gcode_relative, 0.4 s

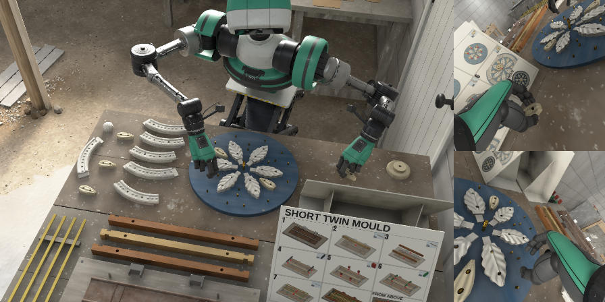R 573 26 62, 1 0 -100, 64 77 1, 34, tips 15 24 124, 24 73 125, 6 72 125, -10 40 65, -21 39 59. L 382 453 68, 0 0 -100, -93 38 0, 23, tips 16 -26 125, 24 -64 126, 6 -65 126, -10 -42 56, -22 -42 51. Base. Camera 1527 523 1309, -62 -28 -73, -42 91 1

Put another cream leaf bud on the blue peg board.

T1 G91 G1 X25.7 Y-93.0 Z0.1 A0.1 B0.1 C-9.1 S38.9
T1 M100 (thumb) -0.4 -3.5 0.4
T1 M100 (index) 0.0 1.3 0.0
T1 M100 (middle) 0.0 1.5 1.0
T1 M100 (ring) 0.0 0.0 1.8
T2 G91 G1 X6.8 Y-64.4 Z0.2 A-0.1 B0.0 C-28.8 S8.7
